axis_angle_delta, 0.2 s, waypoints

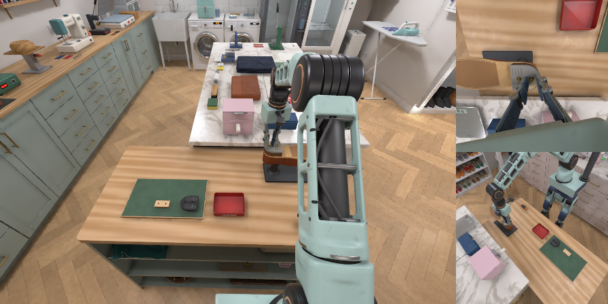R 647 -32 202, 0 -1 -100, -26 97 -1, 21. Base. Camera 2 137 765, 72 1 -69, 2 -100 0

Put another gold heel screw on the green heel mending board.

position: 0.0 0.0 0.0; rotation: 0.25 0.34 0.91 0.3; gripper: 0.0
base: 0.0 0.0 0.0
